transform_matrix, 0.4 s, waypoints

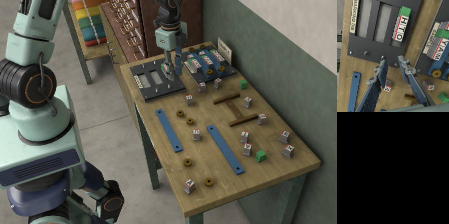R 468 201 935, 0 0 -100, 86 51 0, 30. Base. Camera 182 -706 1622, 19 71 -68, 94 -34 -9
matrix: -0.511 0.859 -0.004 0.468 0.859 0.511 0.004 0.201 0.005 -0.002 -1.000 0.935; gripper: 0.030
base: 0.000 0.000 0.000

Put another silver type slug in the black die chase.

matrix: -0.870 0.493 -0.005 0.471 0.493 0.870 0.002 0.141 0.006 -0.001 -1.000 0.935
